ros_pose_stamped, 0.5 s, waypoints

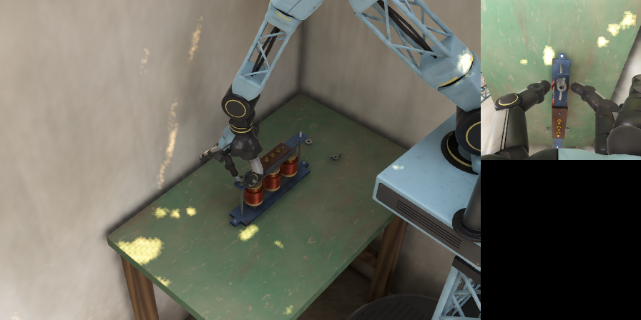R 562 288 986, 0 0 -100, 100 7 0, 37, tips 0 -32 176, 30 125 157, 0 29 178, -30 125 157. Camera -345 1143 2269, 52 -49 -70, -69 -72 -1
pose: {position: {x: 0.5617, y: 0.2876, z: 0.9860}, orientation: {x: -0.683, y: -0.731, z: 0.001, w: 0.001}}
gripper: {position: 0.0372}
thumb: {thumb_x: 0.0000, thumb_y: -0.0315, thumb_z: 0.1759}
index: {index_x: 0.0303, index_y: 0.1247, index_z: 0.1568}
middle: {middle_x: 0.0000, middle_y: 0.0290, middle_z: 0.1778}
ring: {ring_x: -0.0303, ring_y: 0.1246, ring_z: 0.1569}

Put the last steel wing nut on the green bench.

pose: {position: {x: 0.5616, y: 0.2880, z: 0.9861}, orientation: {x: -0.683, y: -0.731, z: 0.001, w: 0.001}}
gripper: {position: 0.0166}
thumb: {thumb_x: 0.0000, thumb_y: -0.0194, thumb_z: 0.1759}
middle: {middle_x: 0.0000, middle_y: 0.0177, middle_z: 0.1778}
